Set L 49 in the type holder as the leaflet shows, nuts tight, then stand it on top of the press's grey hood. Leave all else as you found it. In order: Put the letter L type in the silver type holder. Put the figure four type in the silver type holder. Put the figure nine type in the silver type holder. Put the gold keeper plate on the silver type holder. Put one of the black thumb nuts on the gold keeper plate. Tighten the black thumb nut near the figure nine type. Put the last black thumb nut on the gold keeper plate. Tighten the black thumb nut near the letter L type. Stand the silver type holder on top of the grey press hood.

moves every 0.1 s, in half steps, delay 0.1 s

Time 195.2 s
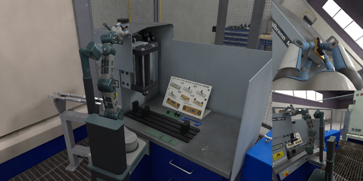C525 R470568658528496596596500472033t500474657i522500659m500526657r473500664e446638571

hold
Rt500507496i507500500m500481490r492500500
Rt500487499i507500499m500507499r493500499
Rt500490497i507500499r493500499
R506502503497500500500t500490496i507500499m500507498r493500499
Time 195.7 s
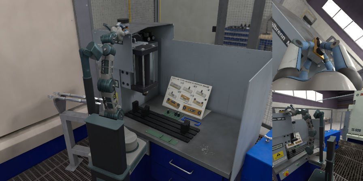C525 R470567657528495596596500472041t500467656i527500658m500527656r468500663e446638571

R504506504t500492500i510500501m500510500r493500499
Rt500497502m500508501r492500499
Rt500500503m500505502r490500500
R501502501t500502502r493500501
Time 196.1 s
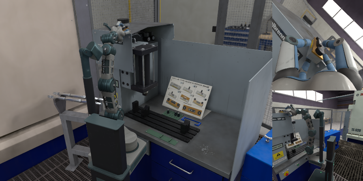C525 R471567658528496596596500472060t500459656i536500659m500538656r461500661e446638572

Rt500502501r499500502
Rr507500501
Rr507500501
Rr507500501
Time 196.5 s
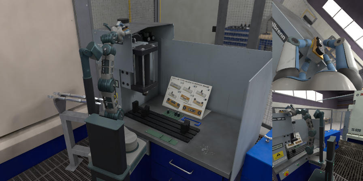C525 R470568657528497596596500472059t500461657i537500659m500539657r461500663e446638571

Rr508500501
R501500496r507500500
R498500487r505500499
R492500471503502500500r496500499
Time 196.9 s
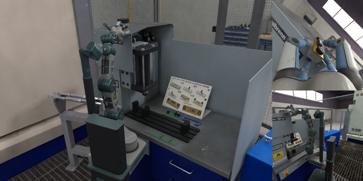C525 R470568657528497596596500472058t500461657i537500659m500539657r468500664e446638570

R485498457507502498500i501500499r493500499e475510456
R481496450511500497500r493500499e473518440
R485494451514500497500i501500499r493500499
R488482462515500495500r493500498
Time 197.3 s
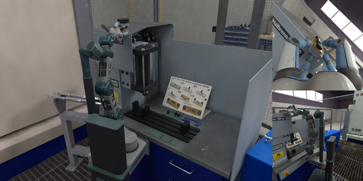C525 R467567648528490595596500471058t500462657i538500658m500539657r462500662e441641559

R492468476517500494500i501500500
R495466490515500495500r498500498
R499470499514500497500r501500498
R500478506r503500498
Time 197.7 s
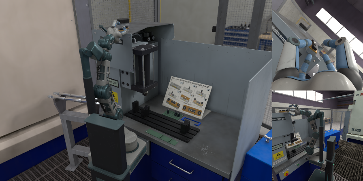C525 R466561643528478594596500471058t500462657i538500658m500539657r457500660e440642558

R505488513504500498500r503500498
R508494521
R510498528r501500499
R511500535r502500499
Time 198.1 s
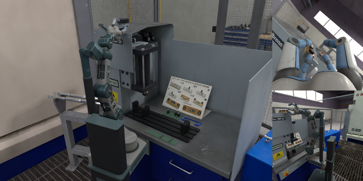C525 R466558646528475593596500471058t500462657i538500658m500539657r460500658e441641560

R515500540r503500499
R515500540r503500499
R515500540r504500499
R512498538
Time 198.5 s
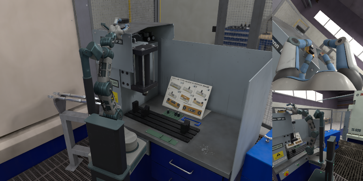C525 R469559654528476593596500471058t500462657i538500658m500539657r461500657e442639565

R511498535r503500500
R510498528r503500501
R508498521
R505498513r504500501
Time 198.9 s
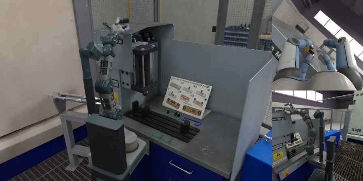C525 R471558661528476593596500471058t500462657i538500658m500539657r461500658e443638568

hold
Rr504500499
Rr505500498
R500498500r504500497
R497498486r503500497
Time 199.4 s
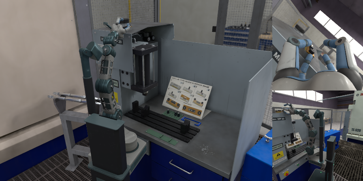C525 R471558662528476593596500471058t500462657i538500658m500539657r461500658e443638569

R492498471
R488500454r499500500
R488502443499500501500r498500501
R497502429496496502500
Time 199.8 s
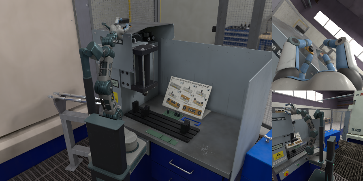C525 R469558653528475593596500472058t500462657i538500658m500539657r463500656e442640563

R509504422496492502500
R517504428496492502500r499500501
R512504440496494502500
R504502455497496500500
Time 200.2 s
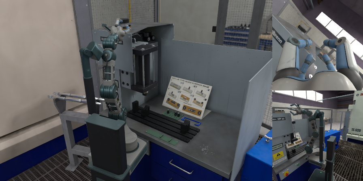C525 R471559637523477595597500477058t500462657i539500658m500539657r461500657e452644559

R504502471497498500500
R505502486
hold
hold
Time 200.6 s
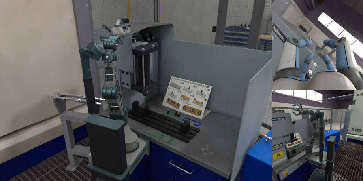C525 R471559633522479595598500478058t500462657i539500658m500539657r461500658e454644558

hold
hold
hold
hold
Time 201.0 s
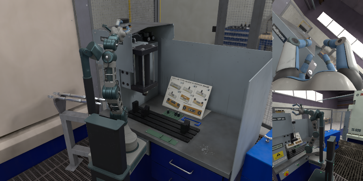C525 R471559633522479595597500478058t500462657i539500658m500539657r461500658e454644558

hold
hold
hold
hold
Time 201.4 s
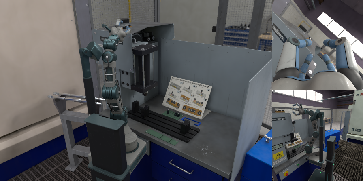C525 R472559633522479595597500478058t500462657i539500658m500539657r461500658e454644558

done
